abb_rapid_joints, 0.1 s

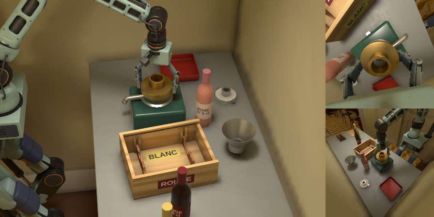R joints -25 37 -36 87 23 64 95, 574 8 133, 0 -1 -100, -94 34 0, 113. Torso joints 333. Base. Camera 407 -1457 1373, 9 73 -67, 99 -12 1
MoveAbsJ [-25.2,36.8,-35.6,86.8,22.5,63.7,95.0], vmax, fine, tool0;
g_MoveTo 113.1;
Set_torso [332.6];
Set_base [0.0,0.0,0.0];

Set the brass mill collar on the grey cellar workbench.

MoveAbsJ [-21.8,36.0,-30.7,86.2,19.6,63.6,69.7], vmax, fine, tool0;
g_MoveTo 103.8;
